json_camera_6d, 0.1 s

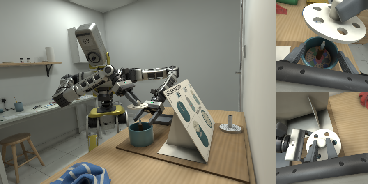R -6 47 732, 65 71 -25, -52 18 -83, 23. L 23 142 760, -57 63 -53, -71 -6 70, 89. Base. Camera 375, -9 -98 -16
{"right": {"position": [-0.006, 0.047, 0.732], "rotation": [0.550, -0.675, -0.492, -0.520, 0.185, -0.834], "gripper": 0.023}, "left": {"position": [0.023, 0.142, 0.760], "rotation": [-0.415, -0.773, -0.481, -0.710, -0.056, 0.702], "gripper": 0.089}, "base": [0.000, 0.000, 0.000]}

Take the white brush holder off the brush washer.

{"right": {"position": [-0.048, 0.040, 0.737], "rotation": [0.549, -0.674, -0.494, -0.521, 0.185, -0.833], "gripper": 0.000}, "left": {"position": [0.025, 0.132, 0.759], "rotation": [-0.490, -0.706, -0.512, -0.679, -0.059, 0.732], "gripper": 0.068}, "base": [0.000, 0.000, 0.000]}
